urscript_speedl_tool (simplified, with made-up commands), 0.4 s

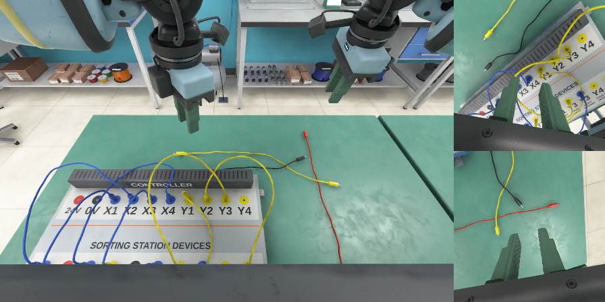R 239 253 375, 3 99 16, 1 -16 99, 24. L -75 251 278, -6 100 2, 58 5 -81, 27. Base. Head 0 51. Camera 1366, 0 78 63, 100 0 0

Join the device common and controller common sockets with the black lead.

right: speedl(in_tool([0.025, -0.018, 0.092, 0.01, -0.62, -0.30]), a=5)
right: rq_move(199)
left: speedl(in_tool([-0.085, -0.145, 0.098, -0.03, -0.62, 0.07]), a=5)
left: rq_move(192)
set_base([0.000, 0.000, 0.000])
set_head([0.00, 0.00])
